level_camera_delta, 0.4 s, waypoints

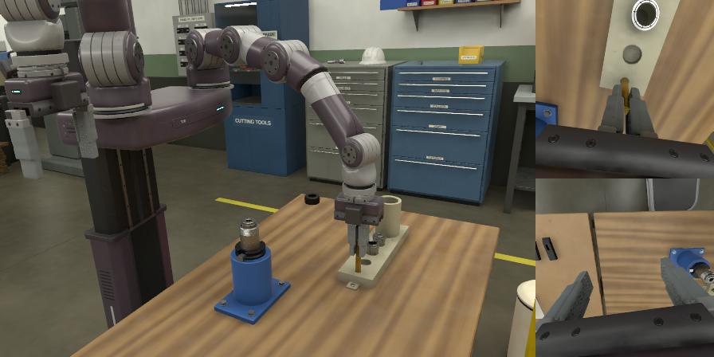R -316 164 608, 0 100 1, 39 -1 92, 94. L 178 458 829, 1 100 -1, 88 -1 -48, 11. Base. Camera 538, -2 32 95, 100 5 0

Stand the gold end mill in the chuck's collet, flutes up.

R500500500 L478432494500500500489
